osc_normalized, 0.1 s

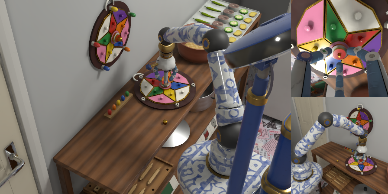R 530 -197 895, 0 -1 -100, 64 -77 1, 40, tips 0 -28 146, 24 14 146, -24 14 146. Base. Camera -392 997 2179, 48 -55 -68, -75 -66 0

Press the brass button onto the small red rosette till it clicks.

[-0.004, 0.005, 0.043, 0.000, 0.000, 0.000, 0.46, 0.000, 0.012, 0.001, -0.016, -0.007, 0.000, 0.004, -0.006, 0.001, 0.000, 0.000, 0.000]
